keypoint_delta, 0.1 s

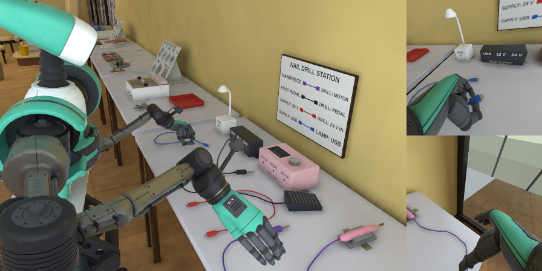R 116 512 590, 34 91 26, 61 0 -79, 96, tips 15 -12 123, 21 106 124, 4 106 125, -13 107 122, -28 104 102. L -64 637 1324, 38 90 -20, -48 1 -88, 5, tips 19 -32 107, 18 -59 108, 6 -44 65, -9 -40 58, -21 -40 53. Base. Camera 686, -1 41 91, 100 1 0

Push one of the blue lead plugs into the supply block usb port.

R500500500 L522493506512501518501501513t501482489i505519488m500499498r499499499l500499499
